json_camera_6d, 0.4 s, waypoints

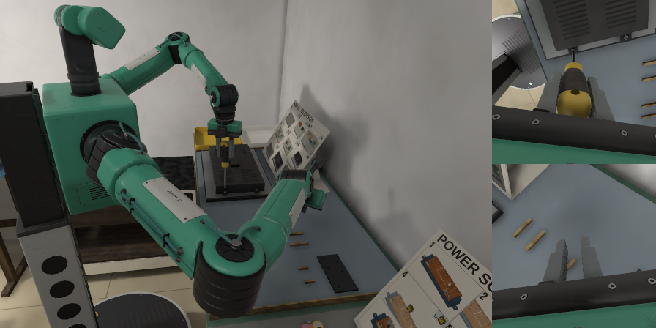R 196 123 988, 34 36 87, 86 25 -44, 18. L -74 -37 1149, -2 89 45, 97 13 -21, 32. Base. Camera 684, 3 -89 -45
{"right": {"position": [0.196, 0.123, 0.988], "rotation": [0.373, -0.901, 0.223, 0.862, 0.249, -0.441], "gripper": 0.018}, "left": {"position": [-0.074, -0.037, 1.149], "rotation": [0.249, -0.434, 0.866, 0.968, 0.128, -0.214], "gripper": 0.032}, "base": [0.000, 0.000, 0.000]}

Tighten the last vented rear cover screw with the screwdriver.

{"right": {"position": [0.196, 0.123, 0.988], "rotation": [0.373, -0.900, 0.223, 0.862, 0.248, -0.441], "gripper": 0.018}, "left": {"position": [-0.073, -0.032, 1.150], "rotation": [0.688, -0.314, 0.654, 0.725, 0.319, -0.610], "gripper": 0.000}, "base": [0.000, 0.000, 0.000]}
